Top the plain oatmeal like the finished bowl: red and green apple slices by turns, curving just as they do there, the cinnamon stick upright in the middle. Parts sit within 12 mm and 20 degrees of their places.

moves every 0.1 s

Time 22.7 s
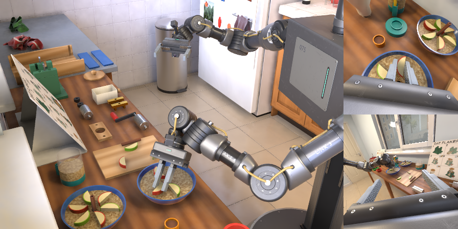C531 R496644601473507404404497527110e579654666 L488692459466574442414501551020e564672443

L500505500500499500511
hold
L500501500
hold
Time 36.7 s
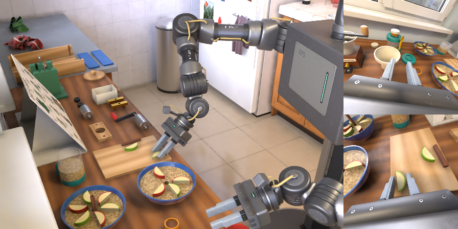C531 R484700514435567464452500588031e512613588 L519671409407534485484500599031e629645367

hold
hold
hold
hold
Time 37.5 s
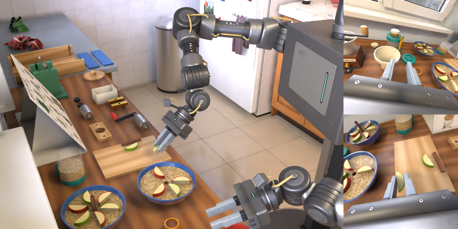C531 R485690511436567462449500586020e512608588 L519671409407534485484500599031e629645367

R511468472500487500500e504475497
R514477464500483500500
R515486461500480500500
R515493460500480500500
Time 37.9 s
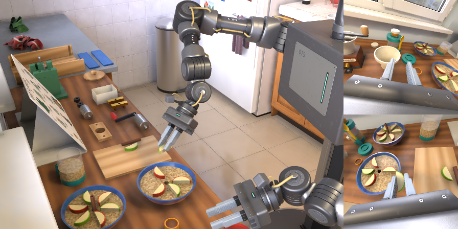C531 R491682496447567448430500571020e513601586 L519671409407534485484500599031e629645367

R516502461500480500500
R516509462499481500500
R513516469499485500500e498516488
R509520478500490500500e498518487
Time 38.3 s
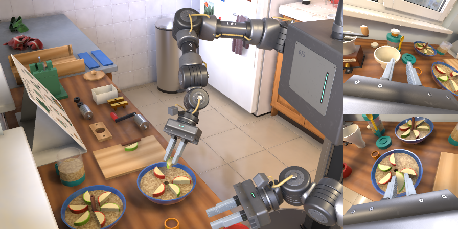C531 R496686482461567437415500552020e512607581 L519671409407534485484500599031e629645367

R505520489500495500500e498518491
R502516497e499513497
R500511500
R500507501500500500511
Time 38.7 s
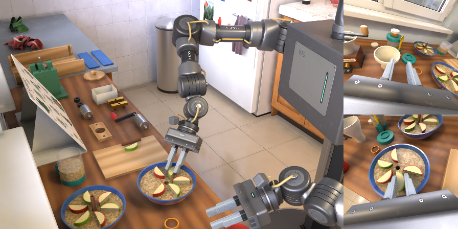C531 R497692480463567436413500550020e512612579 L519671409407534485484500599031e629645367

R500504500
hold
R500501500
hold
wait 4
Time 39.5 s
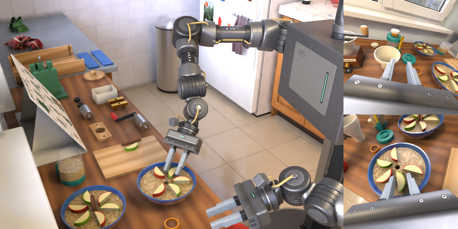C531 R497693480463567436413500550031e512613579 L519671409407534485484500599031e629645367

R501491504
R501483509
R495479520500502500500
R488481531500505500500
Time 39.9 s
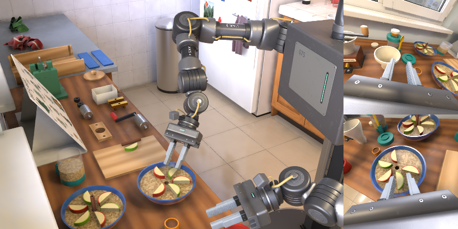C531 R497688484462567436414500551031e512609583 L519671409407534485484500599031e629645367

R480485541500508500500
R476491545500509500500e504490538
R473495546500510500500e505493537
R472498546500510500500e506497537
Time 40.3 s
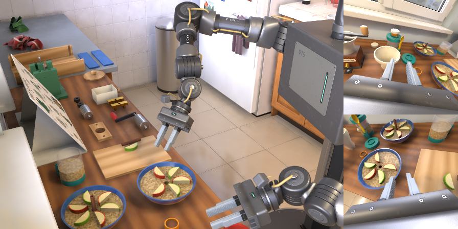C531 R487683502454567441421500561031e514605598 L519671409407534485484500599031e629645367

R470501546500510500500e507501537
R469504545500510500500e507503532
R468508543500510500500
R468513539500510500500
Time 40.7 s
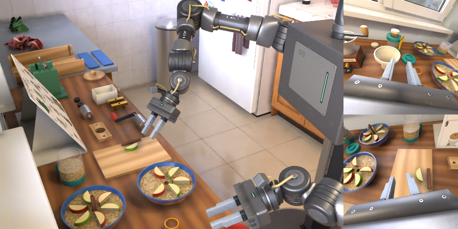C531 R475684521446567448431500572031e517606612 L519671409407534485484500599031e629645367

R472519526500507500500
R477522512500504500500
R485520500
R490515494
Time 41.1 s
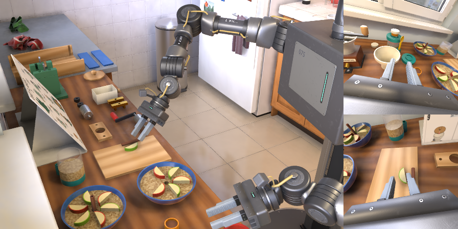C531 R465693528443567452436500577031e517613615 L519671409407534485484500599031e629645367

R495507495
hold
hold
R501500500
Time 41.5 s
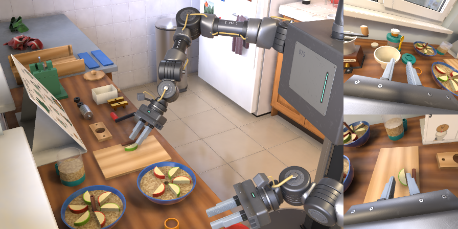C531 R464695527443567452436500577031e516614613 L519671409407534485484500599031e629645367

hold
hold
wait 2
R500501499
R499503498
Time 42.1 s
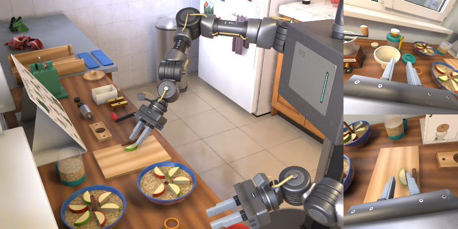C531 R464695526443567452436500577031e516615613 L519671409407534485484500599031e629645367

R498504498
R497504498
R497505498
R497505497501501500500
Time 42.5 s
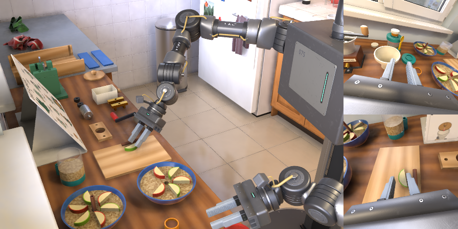C531 R463697525443567452436500577031e516616611 L519671409407534485484500599031e629645367

R497505498
R497504498500500500500e498500494
R498504498
R497504497
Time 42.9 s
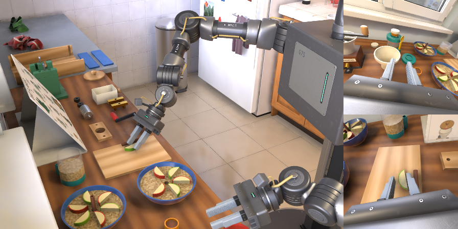C531 R462699524443567453436500577031e515616609 L519671409407534485484500599031e629645367

R498504498
hold
hold
R500500501500500500487
hold
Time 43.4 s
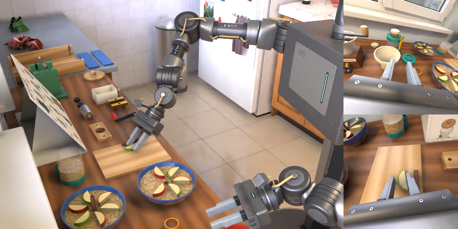C531 R461700524443567453436500577031e515617608 L519671409407534485484500599031e629645367

hold
hold
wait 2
R500499500500500500497
R500498500
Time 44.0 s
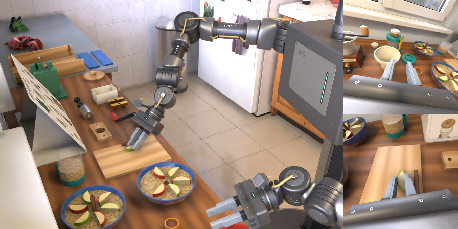C531 R461700524443567453436500577020e515617608 L519671409407534485484500599031e629645367

R500491499
R501483498500501500500
R505475489500504500500
R509473477500507500500
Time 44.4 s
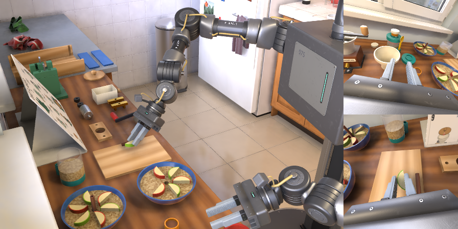C531 R462692521441567455439500579020e515613608 L519670409407534485484500599031e629645367

R512476466500511500500
R515482459500514500500e494484443
R515488457500516500500e497486432
R516491456501517500500e501494424
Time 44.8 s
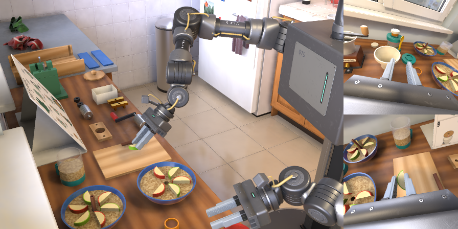C531 R468685505434567467456500590020e512607587 L519671409407534485484500599031e629645367

R516494457501517500500e507499424
R517497456500517500500
R516499457500518500500
R516502457500518500500
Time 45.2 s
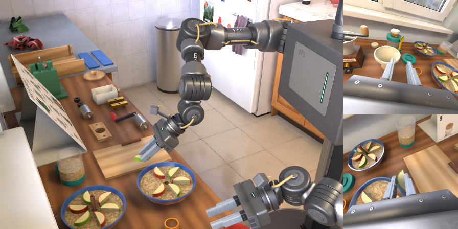C531 R474684487428567484479500598020e516608555 L519671409407534485484500599031e629645367

R516504457500517500500
R515507460500515500500
R513510468500511500500
R509513478500507501500
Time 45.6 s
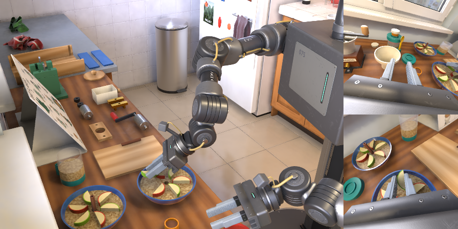C531 R479687471426567498498500600020e529615529 L519671409407534485484500599031e629645367

R504513489500504501500
R501512497
R500509500500500500500
R500507501500499500511
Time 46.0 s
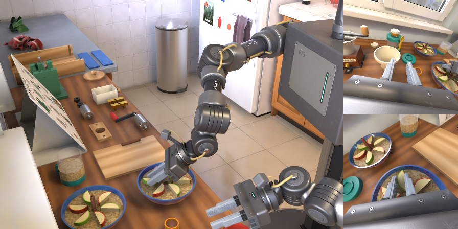C531 R480692470426567500500500600020e533620524 L519671409407534485484500599031e629645367

R500504500
R500502500500500500500
hold
hold
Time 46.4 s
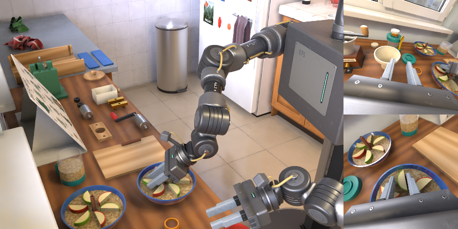C531 R480693469426567500500500600031e533620524 L519671409407534485484500599031e629645367

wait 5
R499499501
hold
hold
hold
